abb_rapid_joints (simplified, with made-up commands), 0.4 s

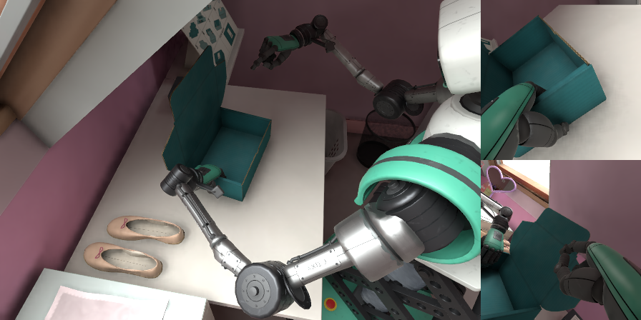R joints 49 12 -4 81 84 -79 -58, 616 -78 933, 19 63 -75, 22 72 66, 0, tips 33 78 94, 29 110 121, 6 40 64, -10 38 59, -22 37 55. L joints 42 46 -31 81 90 -77 -62, 518 251 721, -10 -6 -99, -29 96 -3, 6, tips 15 -46 123, 20 -67 125, 4 -67 124, -13 -65 121, -27 -68 109. Torso joints 181. Base. Camera 104 581 1539, 43 -45 -78, -74 -67 -2
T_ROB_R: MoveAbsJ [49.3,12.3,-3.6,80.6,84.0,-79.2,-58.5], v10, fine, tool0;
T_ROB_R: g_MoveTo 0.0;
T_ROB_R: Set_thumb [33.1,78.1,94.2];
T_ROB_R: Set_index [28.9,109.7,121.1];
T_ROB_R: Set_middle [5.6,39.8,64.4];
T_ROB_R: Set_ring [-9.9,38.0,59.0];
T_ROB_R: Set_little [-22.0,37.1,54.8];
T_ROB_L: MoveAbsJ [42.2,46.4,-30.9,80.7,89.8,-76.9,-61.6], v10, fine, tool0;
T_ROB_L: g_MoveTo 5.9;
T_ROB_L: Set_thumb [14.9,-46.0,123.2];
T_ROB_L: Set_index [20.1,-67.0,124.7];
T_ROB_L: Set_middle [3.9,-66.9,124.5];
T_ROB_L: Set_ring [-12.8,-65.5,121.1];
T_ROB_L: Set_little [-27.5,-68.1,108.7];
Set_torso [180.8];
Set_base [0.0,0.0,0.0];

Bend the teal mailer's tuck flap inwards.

T_ROB_R: MoveAbsJ [56.5,11.9,-14.7,77.6,89.4,-59.4,-50.4], v300, fine, tool0;
T_ROB_R: g_MoveTo 0.4;
T_ROB_R: Set_thumb [32.7,78.5,94.1];
T_ROB_R: Set_index [29.1,109.8,121.1];
T_ROB_R: Set_middle [5.5,39.8,64.3];
T_ROB_R: Set_ring [-10.0,38.1,59.0];
T_ROB_R: Set_little [-21.7,37.1,55.0];
T_ROB_L: MoveAbsJ [42.8,45.5,-31.3,78.3,90.4,-78.0,-61.7], v30, fine, tool0;
T_ROB_L: g_MoveTo 0.0;
T_ROB_L: Set_thumb [16.5,-54.6,120.4];
T_ROB_L: Set_index [20.0,-62.9,123.7];
T_ROB_L: Set_middle [3.9,-66.5,124.4];
T_ROB_L: Set_ring [-12.8,-65.2,121.1];
T_ROB_L: Set_little [-27.9,-68.7,108.6];
Set_base [-0.1,0.1,0.0];
